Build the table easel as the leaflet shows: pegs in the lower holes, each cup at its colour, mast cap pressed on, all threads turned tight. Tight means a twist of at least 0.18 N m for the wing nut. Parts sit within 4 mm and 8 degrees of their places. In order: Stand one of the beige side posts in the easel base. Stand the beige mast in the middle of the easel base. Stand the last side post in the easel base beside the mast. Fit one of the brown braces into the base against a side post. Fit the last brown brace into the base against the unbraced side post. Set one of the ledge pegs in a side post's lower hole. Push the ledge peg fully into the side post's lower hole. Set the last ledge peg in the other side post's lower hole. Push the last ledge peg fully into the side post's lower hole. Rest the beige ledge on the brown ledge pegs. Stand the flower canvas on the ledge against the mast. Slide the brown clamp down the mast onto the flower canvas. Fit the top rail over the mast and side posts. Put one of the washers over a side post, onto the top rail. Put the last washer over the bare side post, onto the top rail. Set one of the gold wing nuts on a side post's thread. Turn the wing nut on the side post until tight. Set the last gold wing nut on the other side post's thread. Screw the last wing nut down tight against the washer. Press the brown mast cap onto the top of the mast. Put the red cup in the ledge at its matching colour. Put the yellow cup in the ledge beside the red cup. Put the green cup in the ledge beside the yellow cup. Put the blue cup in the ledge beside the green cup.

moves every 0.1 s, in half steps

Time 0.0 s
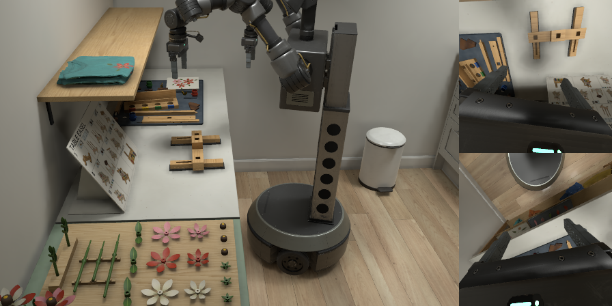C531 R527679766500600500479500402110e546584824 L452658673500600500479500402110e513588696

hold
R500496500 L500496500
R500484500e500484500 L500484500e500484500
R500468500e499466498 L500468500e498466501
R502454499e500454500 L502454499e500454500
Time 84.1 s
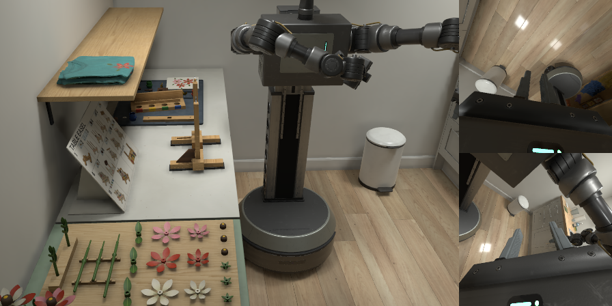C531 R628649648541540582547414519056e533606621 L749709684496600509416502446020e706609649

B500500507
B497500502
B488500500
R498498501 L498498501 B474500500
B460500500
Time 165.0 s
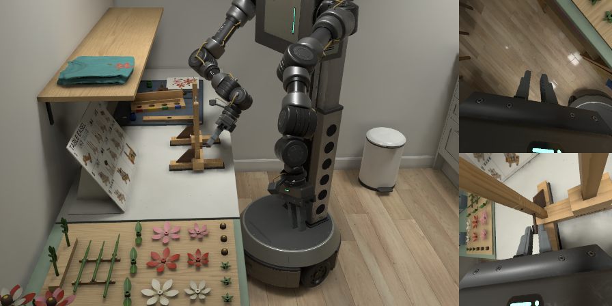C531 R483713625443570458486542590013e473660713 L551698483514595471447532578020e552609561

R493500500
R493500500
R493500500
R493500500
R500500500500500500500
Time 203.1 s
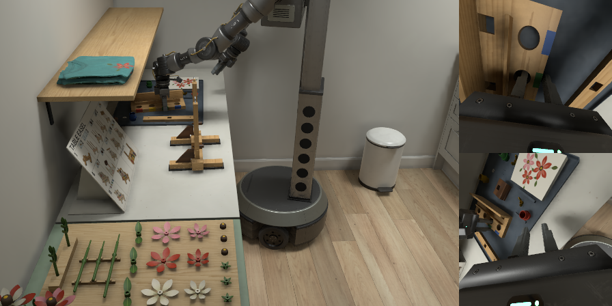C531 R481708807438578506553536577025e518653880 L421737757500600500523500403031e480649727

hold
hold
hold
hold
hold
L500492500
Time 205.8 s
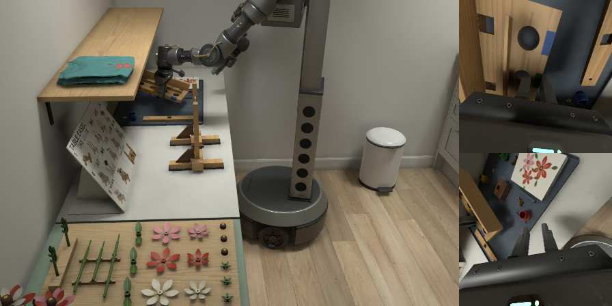C531 R481708807438578506553536577025e518653880 L417721762482597515466508406018e485654716

L500494507508552524500
L510488497505554524500
L525480481501554522500
L536472468497552520500
L551468454493552520500
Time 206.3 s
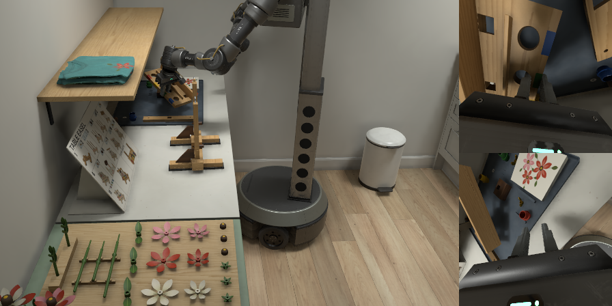C531 R481708807438578506553536577025e518653880 L422717759473592528425498434018e490656701

L556462445491552522500
L561458438489552521500
L560454440489550521500
L556446438489552521500
L550436437489552521500e517450404
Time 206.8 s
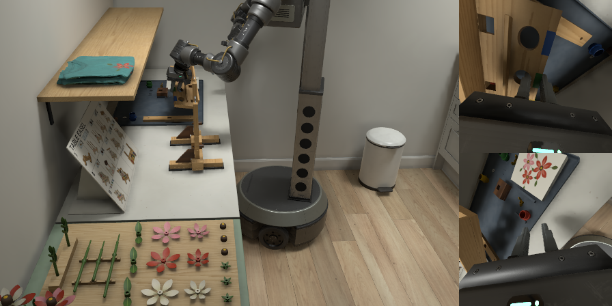C531 R481708807438578506553536577025e518653880 L437706744469589532406476478018e499652677

L545422433486552521500e504426396
L539412433485550524500e500404394
L534402432485550524500e505398404
L530396430487550522500e513396412
L530394430486550521500e518386418
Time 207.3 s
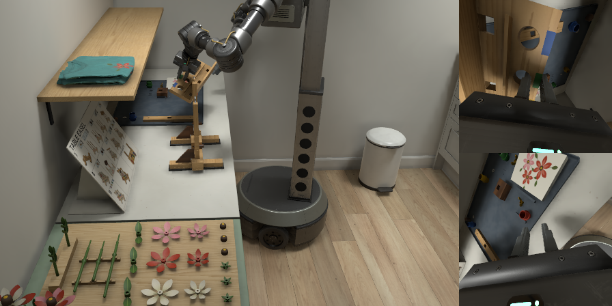C531 R481708807438578506553536577025e518653880 L446686729467587535412458522018e502630651

L528394431485550524500e531380421
L528392431485550524500e543378427
L529394433485550524500e553378437
L530392430485552524500e563364444
L529394433485550524500e571344454
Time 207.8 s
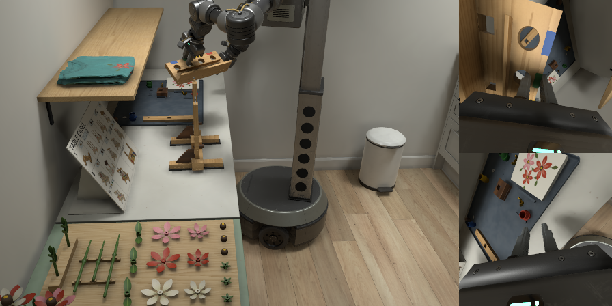C531 R481708807438578506553536577025e518653880 L455657709466585540448448568018e514597632

L529394433485550524500e581326468
Re504502502 L529400435484550522500e584326489
L529414435486552521500
L532436443482554516500
L528456448482552513500
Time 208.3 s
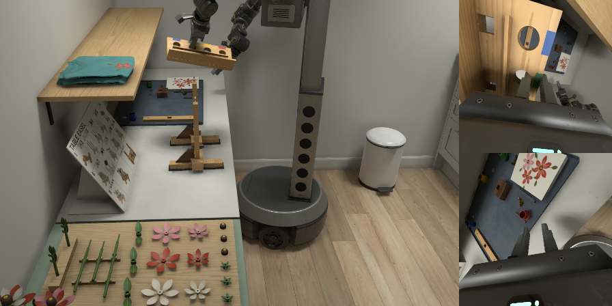C531 R481708807438578506553536577025e518653880 L464634693470585543496454588018e535558629

L531482451482552509500
L531504454479552506500
L531516459476554505500
L532522463475554504500
L534522462475554504500
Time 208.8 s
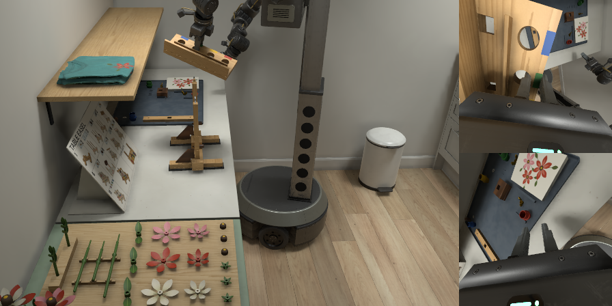C531 R481708807438578506553536577025e518653880 L472635681484591538543471586018e538551631

L534522462477554503500
L533520460477554503500
L531520459475552504500
L531522459475552504500
L530520460475554504500
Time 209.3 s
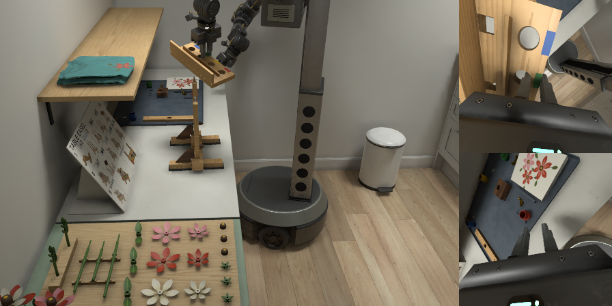C531 R481708807438578506553536577025e518653880 L480642670497597523580488559018e535547633

L530520460475554504500
L530518460476554505500
L530520460478552504500
L525520466481542505500
L519522475484532502500
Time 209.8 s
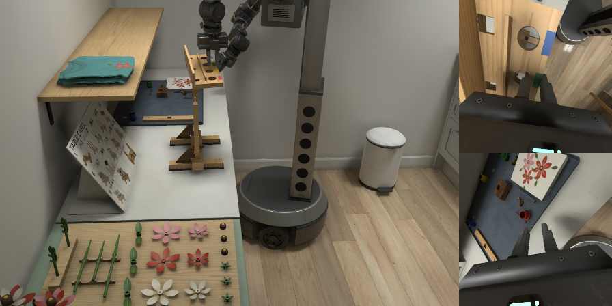C531 R481708807438578506553536577025e518653880 L487648660500600505599499517018e534545634

L510520487491520502500
L504516495496508501500
hold
hold
hold
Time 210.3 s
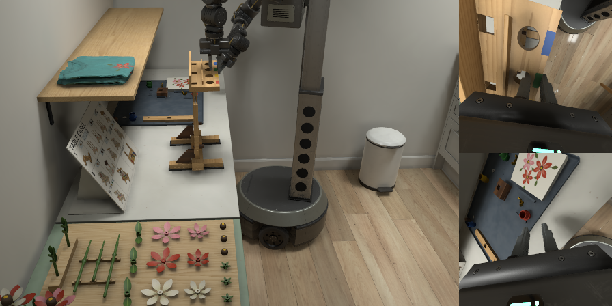C531 R481708807438578506553536577025e518653880 L488652658501600501600499508018e532547633

hold
hold
L498498501497500502500
L498502501496498505500
L498506501495498506500
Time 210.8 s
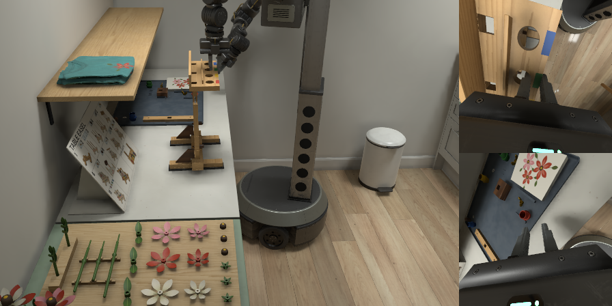C531 R481708807438578506553536577025e518653880 L488652658500600500600500508018e532547633

L498508501496498505500
L498508501
L500508500
L500508500
L500508500
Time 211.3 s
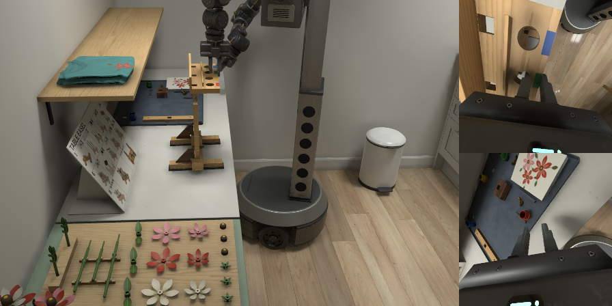C531 R481708807438578506553536577025e518653880 L488655658498600499600502509018e531549632

L501508502
L501508502
L501508502
L500508500
L500508500
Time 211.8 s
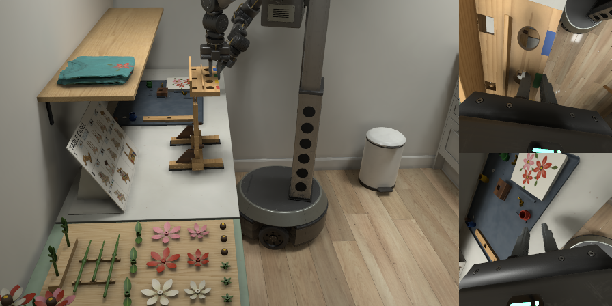C531 R481708807438578506553536577025e518653880 L488658658498600499600502509018e530552632

L500508500
L500508500
L500508500
L501508502
L501508502
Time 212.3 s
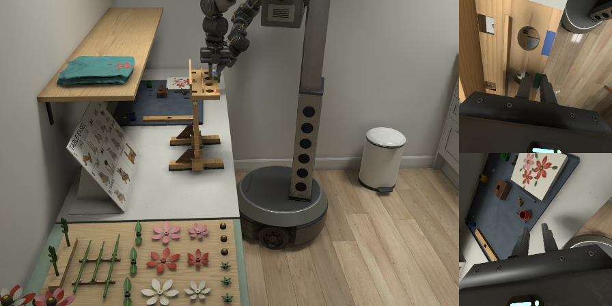C531 R481708807438578506553536577025e518653880 L488661658498600499600502509018e529554631

L500508503
L500508503
L500508500
L500508500
L500508500
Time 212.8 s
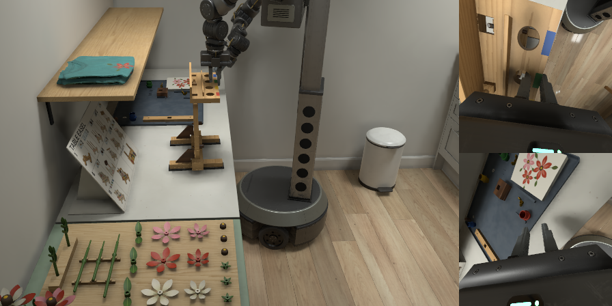C531 R481708807438578506553536577025e518653880 L488664658498600499600502509018e529557631

L500508500
L501508502
L500508503
L500508500
L500508500
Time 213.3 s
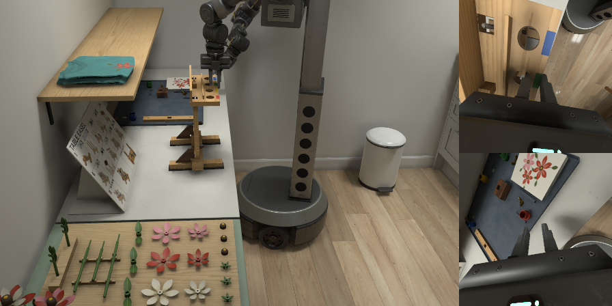C531 R481708807438578506553536577025e518653880 L488667658498600499600502509018e528560630

L500508500
L501508502
L501508502
L501506502
L500502500
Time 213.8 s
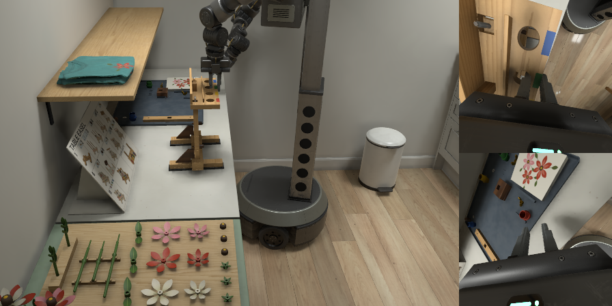C531 R481708807438578506553536577025e518653880 L488670658498600499600502509018e527562630

hold
hold
hold
L500502500
L500510500
L501524502
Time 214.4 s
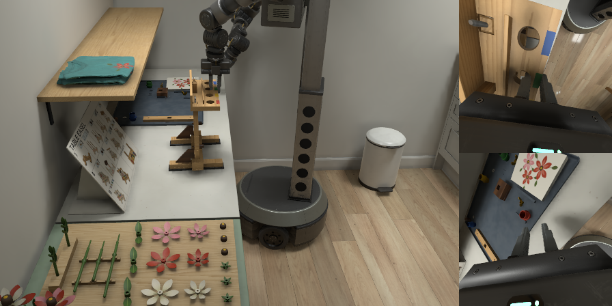C531 R481708807438578506553536577025e518653880 L488673658498600499600502509018e527563629

L500536503
L498548501
L500554500
L500556500
L500556500
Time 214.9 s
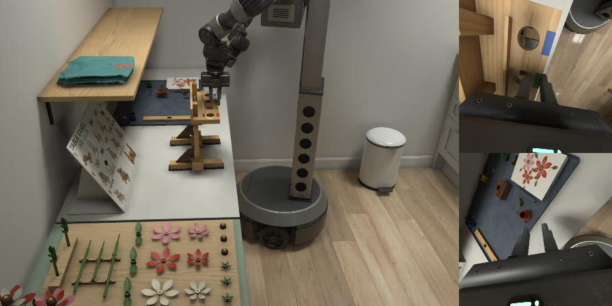C531 R481708807438578506553536577025e518653880 L488687658498600499600502509018e524575628

L501556502
L501558502
L500556500
L500556500
L500552500
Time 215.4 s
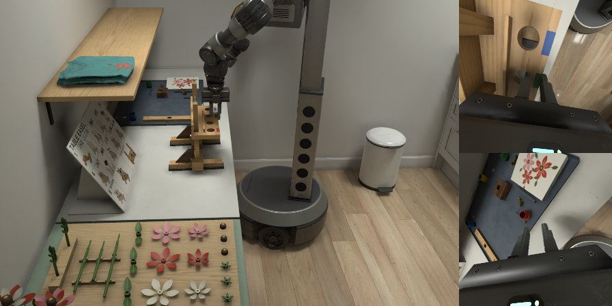C531 R481708807438578506553536577025e518653880 L488703658498600499600502509018e523589628

L501548502
L498534501
L498520501
L500508500
hold
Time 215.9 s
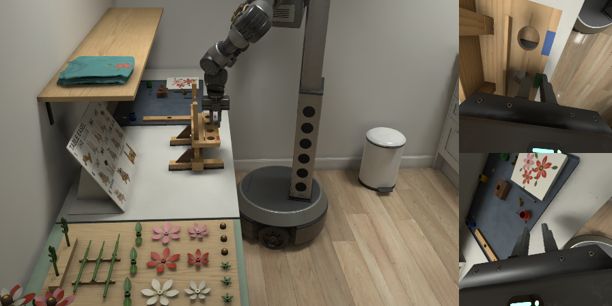C531 R481708807438578506553536577025e518653880 L488710658498600499600502509018e523597629

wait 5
L498498501
L498502501
L500504500
L500506500
L500506500
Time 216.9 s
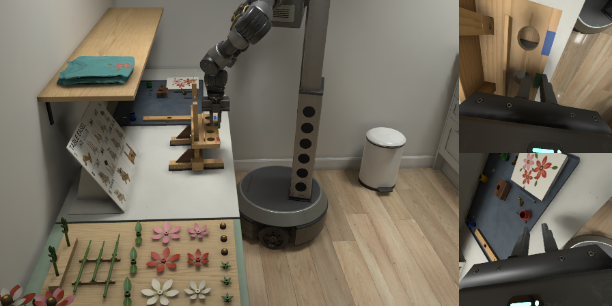C531 R481708807438578506553536577025e518653880 L488712658498600499600502509018e523598630

L501508502
L500510500
L500496500
L497494500
hold
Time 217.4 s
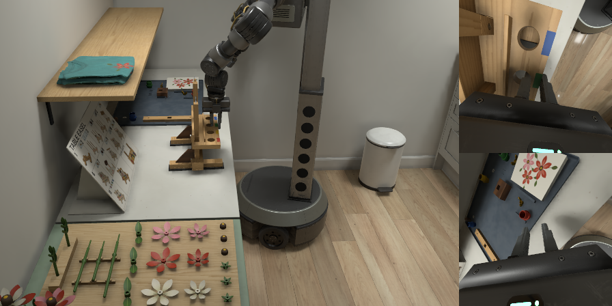C531 R481708807438578506553536577025e518653880 L488712658498600499600502510018e523599630

hold
hold
hold
L498500501500500500513
hold
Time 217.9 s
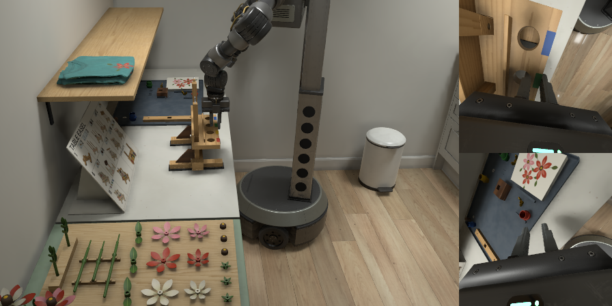C531 R481708807438578506553536577025e518653880 L488712658498600499600502510018e522599630

hold
hold
hold
R512500499500496497500 L503492500
R526498498501492494500 L503484500
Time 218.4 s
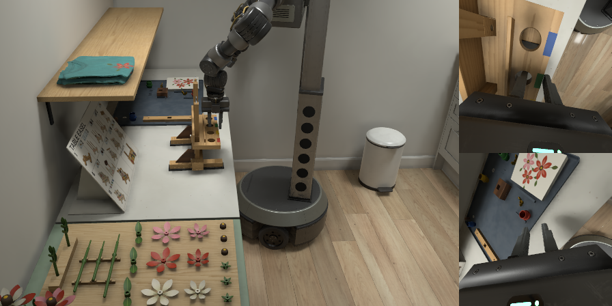C531 R482708807439579506552535578025e519654880 L488712658498600499600502510031e522598630

R552498496502484489500 L503470500
R578500494504474485500 L501462502
R600500492503468480500 L501464502
R607498492504464479500 L501474502
R588500493504472482500 L500486500
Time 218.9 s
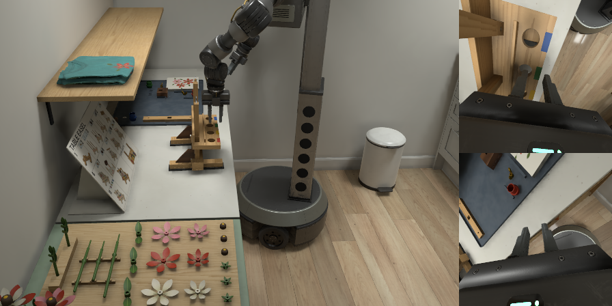C531 R502708805451587495537526589025e539663884 L488704658498600499600502509031e523592629

R556500495502482489500
R528500497501490494500
hold
hold
hold
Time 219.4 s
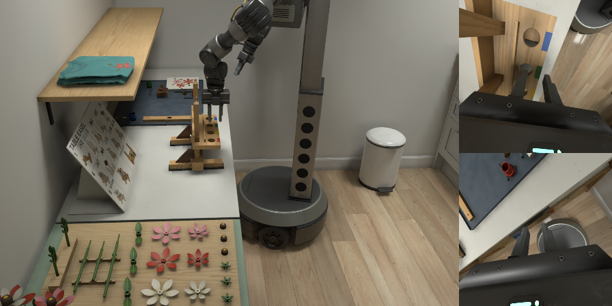C531 R510708804456590492530523592025e547666885 L488703658498600499600502510031e523591629

hold
L503498500
L510496500
L519492498
L544480495
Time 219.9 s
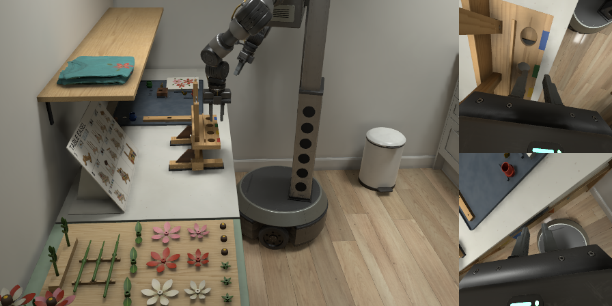C531 R510708804456589492531523592025e547666885 L490703658498600499600502510031e523589628

L570470492498502501500
L593460490
L607454489499502498500
L607452489499502498500
L600456489
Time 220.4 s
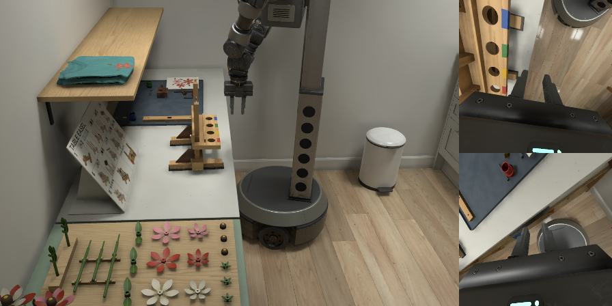C531 R510708804456589492531524592025e547666885 L511694656498600497600502508031e524566629

R500500500 L576466490500502500500
L548478494
L523490497
hold
hold
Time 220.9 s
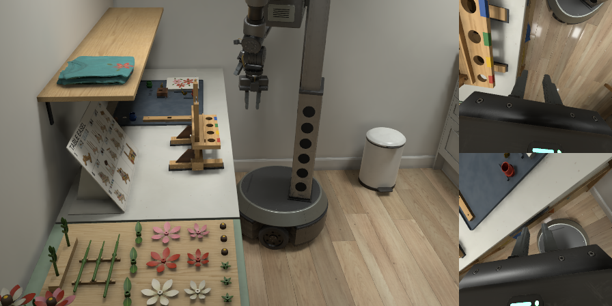C531 R510708804456589492531524592025e547666885 L525687654498600497600502507031e525558631

hold
hold
R500504500 L501506502
R500514500e498512501 L500514500e503516498
R500526500e498528501 L500526500e503526500
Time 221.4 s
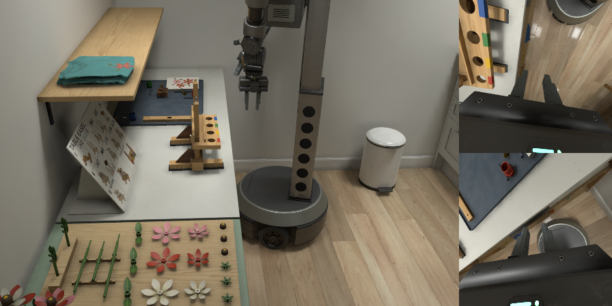C531 R510709804456589492531524592025e546667885 L525689654498600497600502507031e525560631

R500536500e503540500 L500534500e501536502
R500544500e498540501 L500542500e500544500
R503554500e490538503 L500552500e500554497
R501552502e492540503 L500552500e500554497
R500544500e501542502 L500546500e500546500
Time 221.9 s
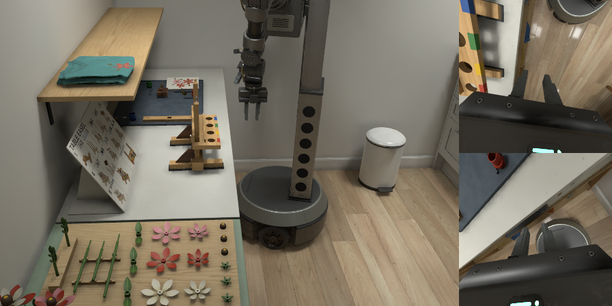C531 R510721805456589492531524592025e545677885 L525701654498600497600502507031e526572630

R500540500e503542500 L500540500e500542500
R500540500e498540501 L501540502e500542500
R500540500e501542502 L501540502e500540500
R500542500e503544500 L500542500e500542500
R500544500e500542500 L500542500e500544500
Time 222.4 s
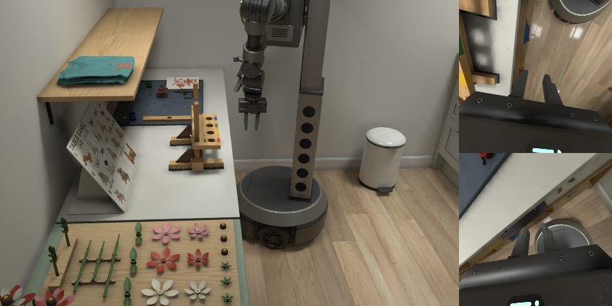C531 R510732804456589492531524592025e545688885 L525712654498600497600502507031e526583630

R500540500e500540500 L500540500e500542500
R500538500e501542502 L500538500e500540500
R500540500e503544500 L500540500e498540501
R501542502e501544502 L501540502e498542501
R501544502e498544501 L500544500e500546500
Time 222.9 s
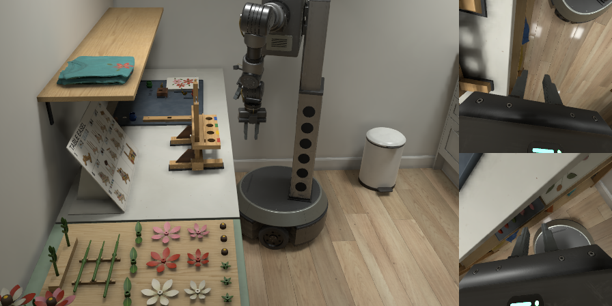C531 R510743804456589492531524592025e545699885 L525723654498600497600502507031e525594630

R500546500e498544501 L500546500e500546500
R500544500e502544499 L500544500e500544500
R500542500e502542499 L500542500e500542500
R500540500e503542500 L500540500e500540500
R500538500e503542500 L501538502e500538500
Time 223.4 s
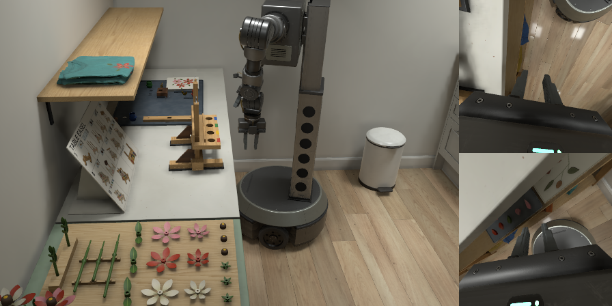C531 R510755804456589492531524592025e545710885 L525734654498600497600502507031e525606630

R500532500e507544500 L500532500e500532503
R500524500e510540500 L500524500e500524503
R500512500e507524500 L500512500
Re500506500
hold
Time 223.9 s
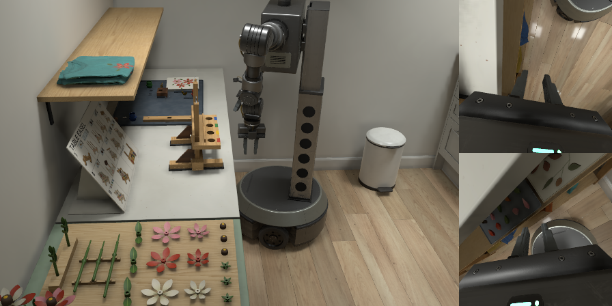C531 R510760804456590492531524592025e547718885 L525739654498600497600502507031e525611631

hold
hold
R503502500500500500540 L500500500
R510512500500500500540
R519522498499500498540
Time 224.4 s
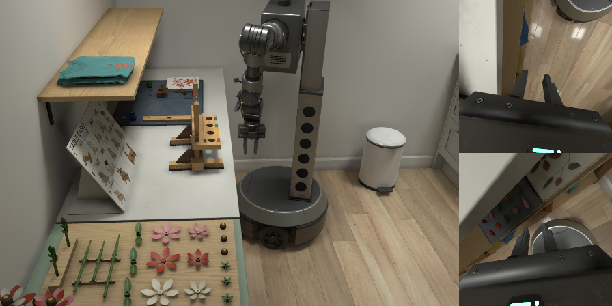C531 R511760804456589492531524592032e545717885 L525739654498600497600502507031e525611631

R531530491496498498540
R539532483492496499540
R531508461482490496531
R516480445472486493500
R505460441468486494500
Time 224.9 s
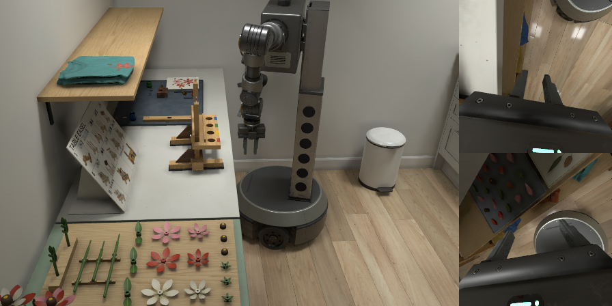C531 R518763797459589478526534590092e533712885 L525740654498600497600502507031e525611631

R493450445470486497500e542520499
R488448448473486498500e578546481
R484440449472482499500e534526472
R470418445464476499500e461488485
R459404443463470501500e434468502
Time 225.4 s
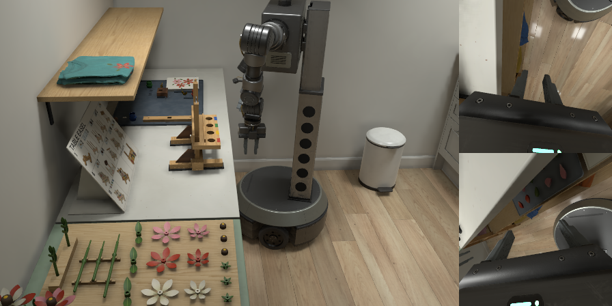C531 R514747782466579448513558580092e537716882 L525739654498600497600502507031e525611631

R454398449462466503500e434460515
R450392458462466506500e439456522
R450394468465466507500e447456523
R456408475470470507500e458460517
R467434483479478506500
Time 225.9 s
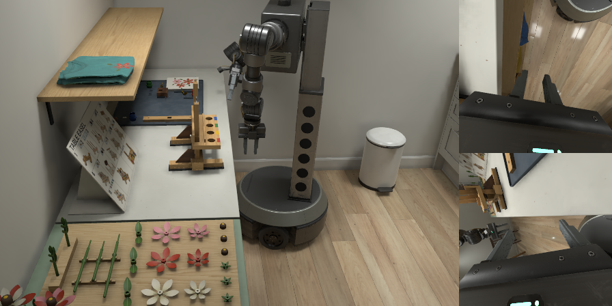C531 R502721772483557420488580559092e522705886 L525739654498600497600502507031e525611631

R482462489488486504500
R492484496494494502500
hold
hold
hold
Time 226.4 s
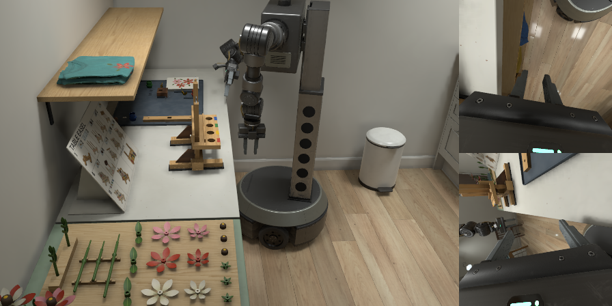C531 R499716771487552416483583554092e520703886 L525739654498600497600502507031e525611631

hold
R489498506499500498500
R475494514498498497500
R452490529498494494500
R429486542498492491500
